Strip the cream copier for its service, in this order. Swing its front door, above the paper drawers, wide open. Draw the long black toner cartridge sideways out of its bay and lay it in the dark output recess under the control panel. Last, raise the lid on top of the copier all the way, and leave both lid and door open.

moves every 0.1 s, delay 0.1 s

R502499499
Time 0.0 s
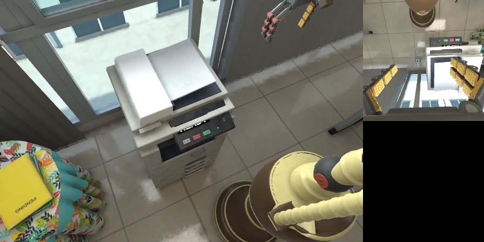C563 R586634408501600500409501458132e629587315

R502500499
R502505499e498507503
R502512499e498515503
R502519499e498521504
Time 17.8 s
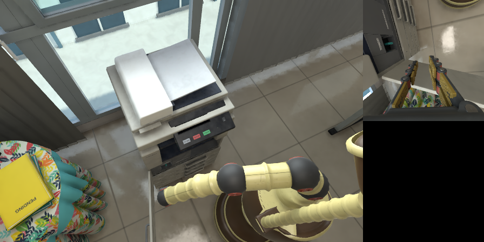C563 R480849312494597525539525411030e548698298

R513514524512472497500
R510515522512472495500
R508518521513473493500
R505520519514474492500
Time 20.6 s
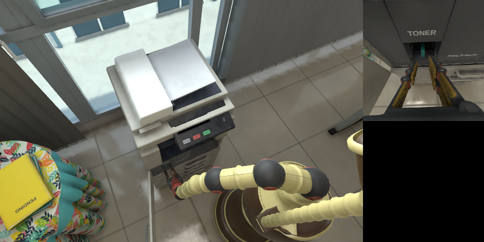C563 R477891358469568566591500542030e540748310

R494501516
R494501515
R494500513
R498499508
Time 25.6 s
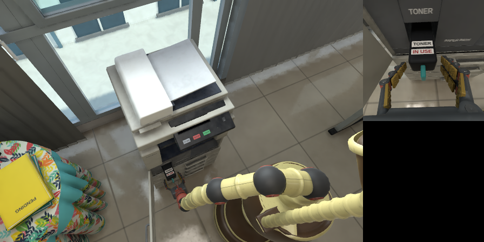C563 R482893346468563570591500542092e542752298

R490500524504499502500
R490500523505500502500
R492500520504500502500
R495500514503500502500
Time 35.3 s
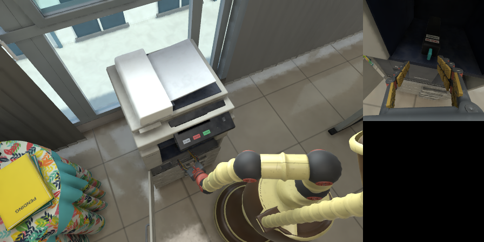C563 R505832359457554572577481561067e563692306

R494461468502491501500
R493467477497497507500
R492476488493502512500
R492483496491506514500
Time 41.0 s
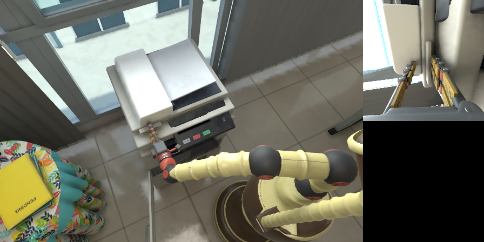C563 R460758376458518589508598484041e572678307

R500455502499500500500
R499450504
R497448506499500500500
R496448508499500499500
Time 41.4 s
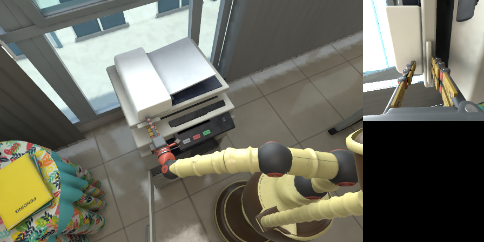C563 R460741377458520589508598482041e577668307

R495448510499500499500
R494449512
R493449514500500499500
R491449517499499499500
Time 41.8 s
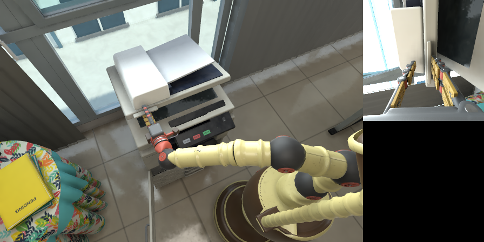C563 R458722382459523588510597479041e581660309

R490450519499499500500
R490452520500499500500
R489454522500499500500
R488454524499499500500
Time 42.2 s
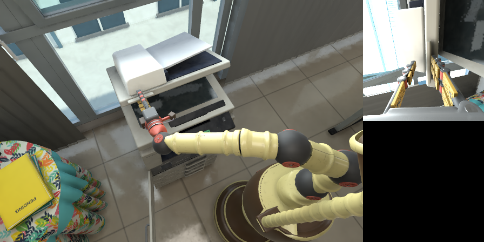C563 R454703390460527588511596476041e581654312

R487456526
R486458528500499500500
R486460529500499499500
R485461531500499500500
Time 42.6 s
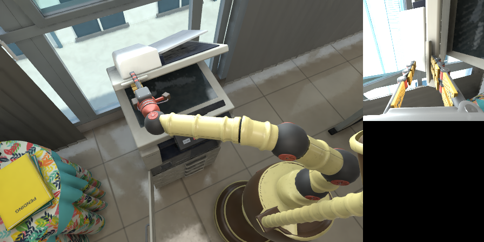C563 R449686402460530587512595473041e577652317

R484463532500499500500
R484465533500499500500
R484468533500499500500
R486472532500499500500
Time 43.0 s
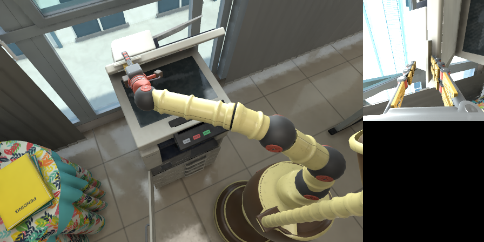C563 R442672415461533586514594470041e568654324

R487477528
R490481524501499501500
R492485519501499501500
R494489514
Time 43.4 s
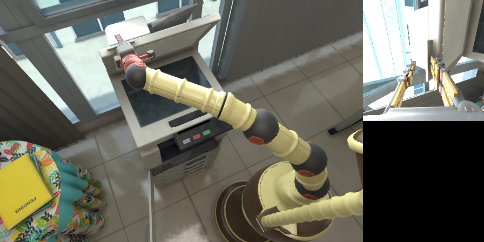C563 R437663427461535585515594469041e560659331

R496492510501499500500
hold
hold
hold
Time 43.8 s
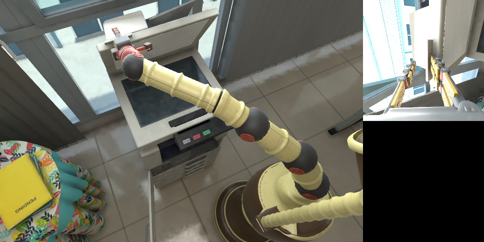C563 R435661430461535585515594468041e557661333

R504494494
R508490485501500501540
R515486471501500501540
R520486461500500500540
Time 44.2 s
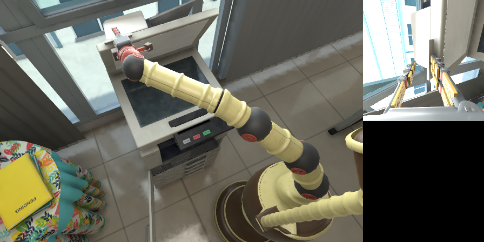C563 R437658426461534585514594469040e562656329

R522482455500500500540
R522481454500500499540
R520484457499500499540
R518486463499500499540
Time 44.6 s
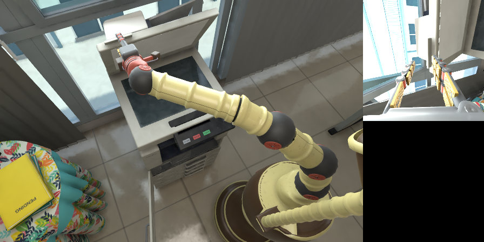C563 R446651408460533585514594470053e574646319

R515490472499501499540
R511492480499501500540
R506497490499500500540
R502499496499500500540
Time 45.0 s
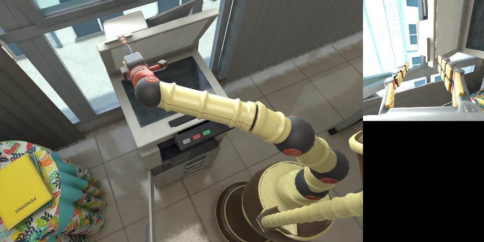C563 R451647397460533585514594470088e580642314

R501499499500500500539
R502498499500500500500
R503498499
hold
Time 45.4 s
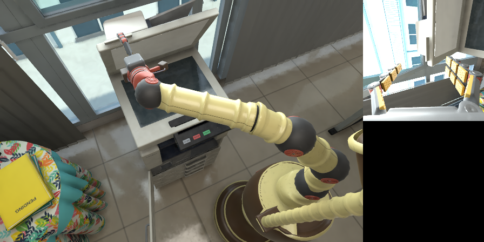C563 R451647396460534585514594469123e580642314

hold
hold
hold
hold
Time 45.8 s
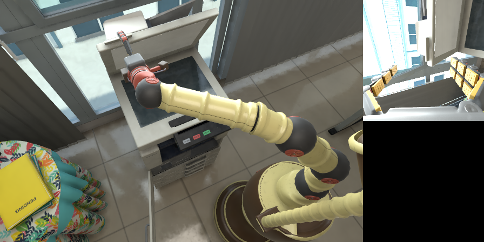C563 R451647397460534585514594469132e579642314

hold
hold
hold
hold
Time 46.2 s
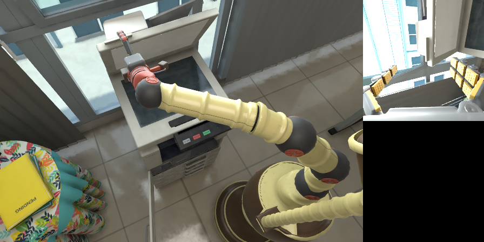C563 R451647396460534585514594469132e580642314

hold
hold
hold
hold
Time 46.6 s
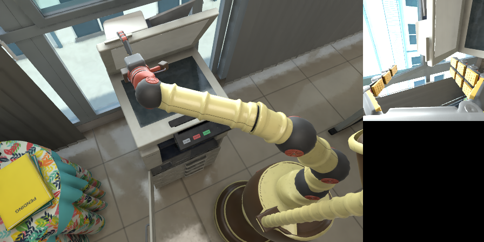C563 R451647397460534585514594469132e579642314

done
